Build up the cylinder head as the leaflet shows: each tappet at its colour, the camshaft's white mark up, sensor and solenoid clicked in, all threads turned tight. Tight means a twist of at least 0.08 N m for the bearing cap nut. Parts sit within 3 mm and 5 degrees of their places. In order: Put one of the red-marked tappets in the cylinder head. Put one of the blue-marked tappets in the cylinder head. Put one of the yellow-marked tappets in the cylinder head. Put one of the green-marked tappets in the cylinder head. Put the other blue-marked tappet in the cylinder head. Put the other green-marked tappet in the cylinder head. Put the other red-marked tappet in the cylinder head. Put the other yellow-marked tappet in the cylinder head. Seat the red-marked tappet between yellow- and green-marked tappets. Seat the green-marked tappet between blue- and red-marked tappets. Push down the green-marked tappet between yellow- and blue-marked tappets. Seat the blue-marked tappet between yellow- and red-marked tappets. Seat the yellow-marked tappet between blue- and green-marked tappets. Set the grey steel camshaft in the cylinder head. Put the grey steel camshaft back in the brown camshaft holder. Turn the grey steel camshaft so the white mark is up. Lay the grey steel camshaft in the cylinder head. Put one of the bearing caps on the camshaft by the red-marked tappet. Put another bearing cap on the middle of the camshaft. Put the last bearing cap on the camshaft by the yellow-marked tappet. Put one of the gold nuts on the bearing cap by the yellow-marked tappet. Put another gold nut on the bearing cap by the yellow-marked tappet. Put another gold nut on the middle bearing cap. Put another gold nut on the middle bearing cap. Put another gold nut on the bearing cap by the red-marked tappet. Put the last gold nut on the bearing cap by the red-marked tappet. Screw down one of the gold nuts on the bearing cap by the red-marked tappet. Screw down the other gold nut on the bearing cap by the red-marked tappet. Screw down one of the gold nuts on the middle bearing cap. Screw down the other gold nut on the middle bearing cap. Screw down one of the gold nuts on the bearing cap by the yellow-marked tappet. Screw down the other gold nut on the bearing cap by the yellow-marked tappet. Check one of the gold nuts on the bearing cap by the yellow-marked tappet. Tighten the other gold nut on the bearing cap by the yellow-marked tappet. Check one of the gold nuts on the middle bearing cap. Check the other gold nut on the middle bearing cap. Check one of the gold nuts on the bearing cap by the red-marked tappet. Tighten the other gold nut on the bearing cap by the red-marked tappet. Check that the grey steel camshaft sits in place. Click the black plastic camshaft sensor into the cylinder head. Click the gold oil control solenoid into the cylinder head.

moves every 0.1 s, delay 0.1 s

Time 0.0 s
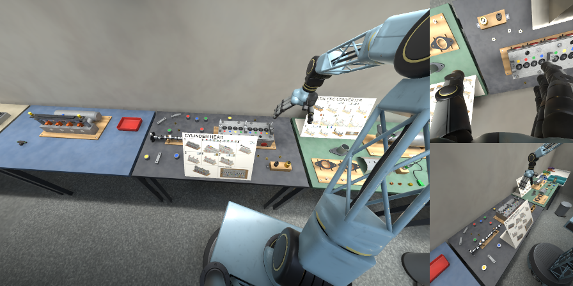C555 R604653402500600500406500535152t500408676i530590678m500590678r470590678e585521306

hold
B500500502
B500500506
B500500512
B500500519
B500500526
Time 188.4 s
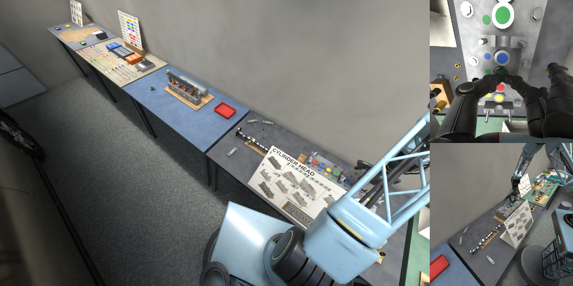C555 R691700323500600500566500575000t500492674i530600674m500509677r470600674e621540307

R499504501i500497501r500498501
R499499501r500498501
R500491500m500485494
R500484500m500485494
R500481500
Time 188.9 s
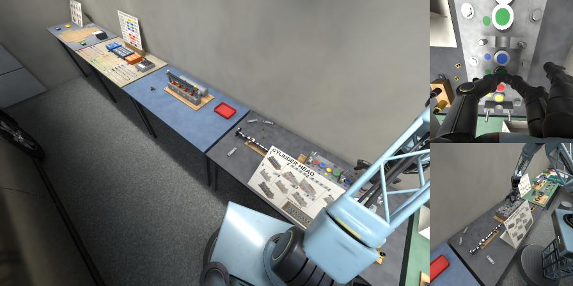C555 R690699323500600500566500575000t500492675i530594676m500510678r470595676e619539307

R500485500
R500492500
hold
hold
Rt500505498i500494503m500491496r500494502
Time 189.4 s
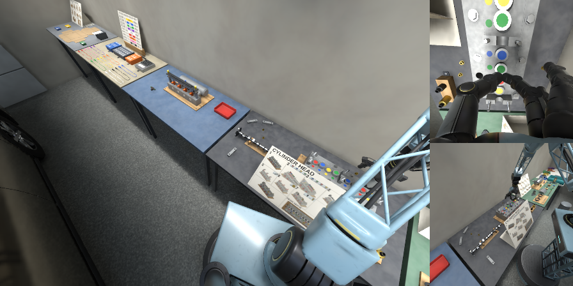C555 R690693323500600500566500575000t500492675i530594676m500510678r470595676e616536306

Rt500501500i500501500m500496499r500501500
Rt500501499i500508496m500497498r500508496
Rt500501499i500513494m500497498r500513494
Ri500512494r500511494
Ri500509495r500508495
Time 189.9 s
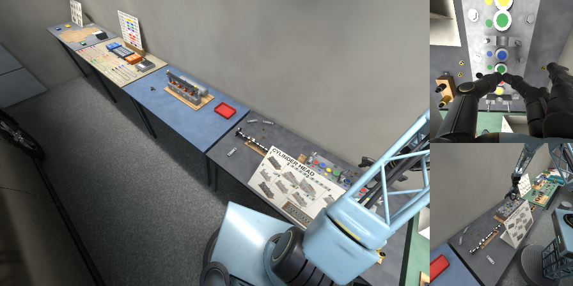C555 R690693323500600500566500575000t500491675i530602673m500511678r470602673e616536306

Rr500505497
Ri500503498r500504498
R498499501i500502499
R493497506r500501499
R487495512
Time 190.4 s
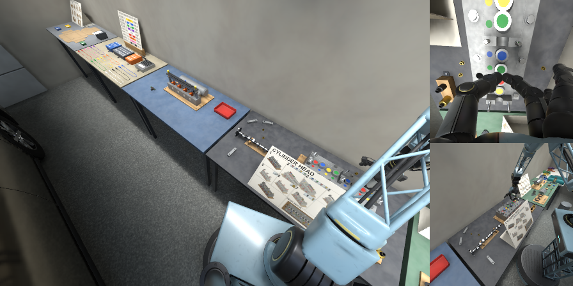C555 R689693323500600500566500575000t500491675i530610668m500511678r470610668e616536306

R480494518t500501499
R475494522
R472493525
R472496525
R476501521m500497499
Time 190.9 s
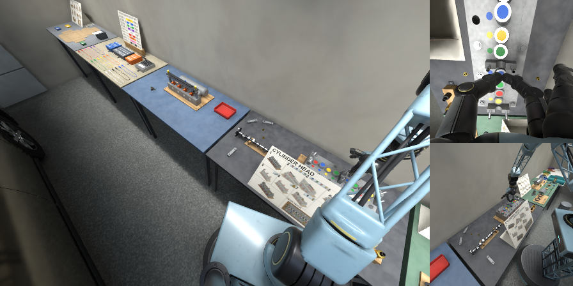C555 R677689334500600500566500575000t500490675i530610668m500510678r470610668e607532309

R483506515
R491509508
R496509504
hold
R499501500
